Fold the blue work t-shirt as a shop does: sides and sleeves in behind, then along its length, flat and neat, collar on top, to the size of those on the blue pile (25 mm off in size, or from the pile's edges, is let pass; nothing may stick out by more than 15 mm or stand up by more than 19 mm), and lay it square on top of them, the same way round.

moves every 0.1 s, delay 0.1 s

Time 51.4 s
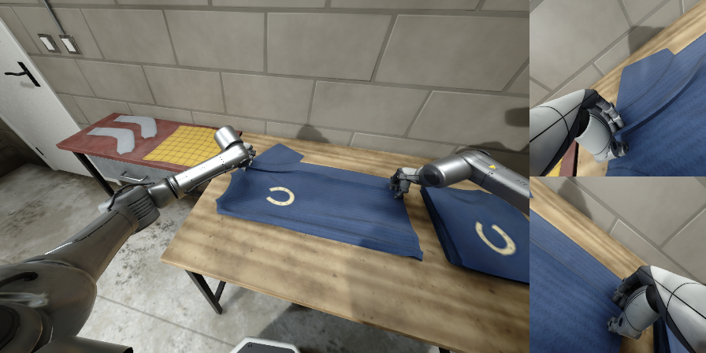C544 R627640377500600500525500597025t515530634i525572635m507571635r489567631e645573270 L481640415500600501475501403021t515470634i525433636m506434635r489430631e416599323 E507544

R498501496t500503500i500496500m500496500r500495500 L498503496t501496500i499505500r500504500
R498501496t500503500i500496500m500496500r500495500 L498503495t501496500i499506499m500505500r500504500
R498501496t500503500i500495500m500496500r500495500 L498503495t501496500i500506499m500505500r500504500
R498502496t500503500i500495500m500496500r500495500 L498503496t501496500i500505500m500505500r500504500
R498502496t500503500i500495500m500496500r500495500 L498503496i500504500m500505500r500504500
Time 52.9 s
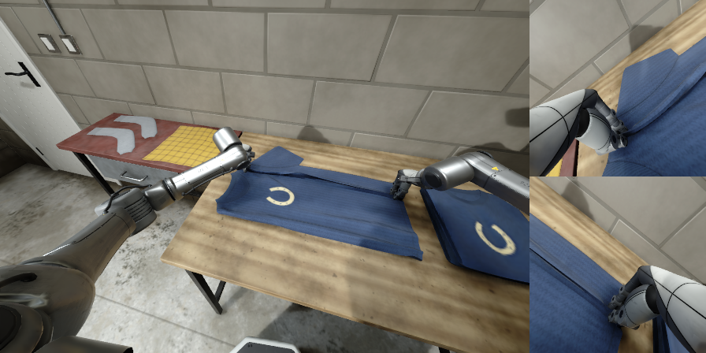C544 R626640374500600500525500597001t516539636i525555636m507557636r489551632e646572268 L480640413500600500475500403000t516463635i525447635m507446636r489449631e414600322 E507544

Rt507548473i492475487m498483491 Lt507452474
Rt507549473 Lt507452474m499517491
Rt507549473i492476487 Lt507452474
Rt507549473 Lt507452474m499517491
Rt507548473m495482491 Lt507452474
R500501499t507548473 L498501499t507452474
R500498499t507548473 L498497498t507452474
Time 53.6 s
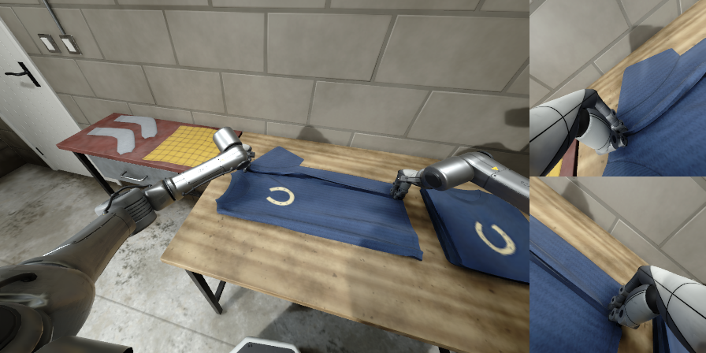C544 R626640374500600500525500597000t517540635i525553635m509557637r489551632e647572268 L480640413500600500474500403000t516462635i525447635m506446636r489449631e415600322 E507544

R501492498t507548473 L498491498t507452474
R501485496t507548473 L497484497t507452474
R500479495t507548473i492474486 L497479495t507452474
R499476493t507548473 L496476493500499500500t507452474
R499476492t507548473 L495476493t507452474
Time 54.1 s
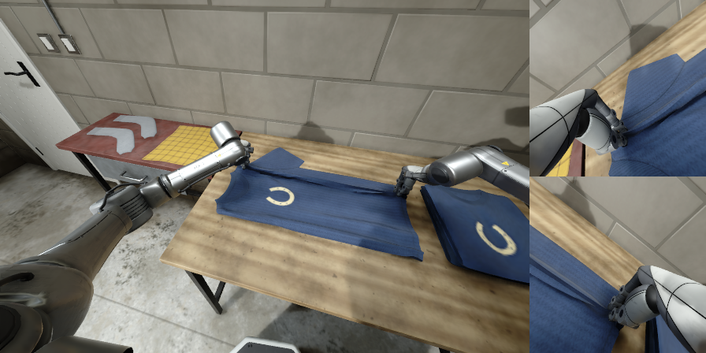C544 R627633372500600500525500597000t517540635i526553636m508556637r489551632e648569266 L479633411500600500475500403000t516462635i525447635m506445637r489449631e412598322 E507544

R498477491500501500500t507548473 L495477492t507452474
R498477489t507548473 L495478490t507452474
R498477488t507548473 L494477488t507452474
R497477487t507548473 L494478487t507452474
R497477486t507548473 L494479487t507452474
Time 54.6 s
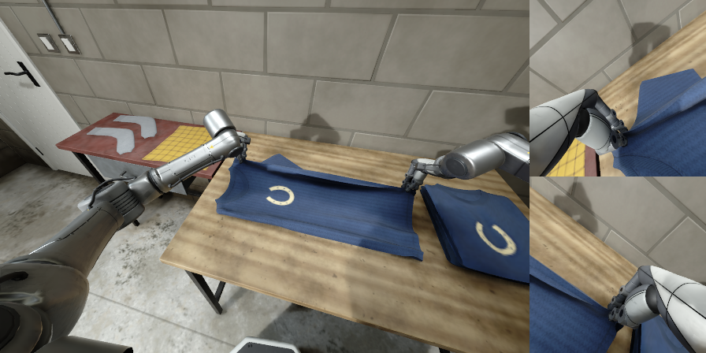C544 R626622367500600500526500597000t517540635i526554636m508556637r489551632e651562262 L477621406500600500475500403000t516462635i525447635m506445637r489449631e408594322 E507544

R497478485t507548473 L494479487t507452474
R497479485t507548473 L494479486t507452474
R497480485t507548473 L494480486t507452474
R497480485t507548473 L494480486t507452474e491490501
R497480484t507548473 L494481485t507452474
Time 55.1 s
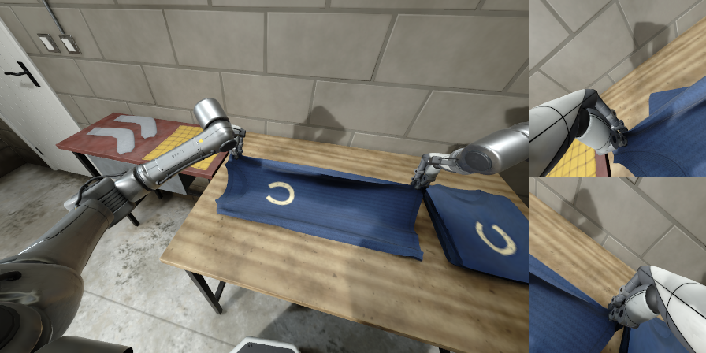C544 R625611360500600500526500597000t517541635i526554636m508556637r489551632e653554256 L475611399500600500475500403000t516462635i525447635m506445637r489449631e403591322 E507544

R496480483t507548473 L493481484t507452474
R496481483t507548473 L493481483t507452474
R496481482t507548473 L493481483t507452474
R496481482t507548473 L493482483t507452474
R496482481t507548473 L493483483t507452474
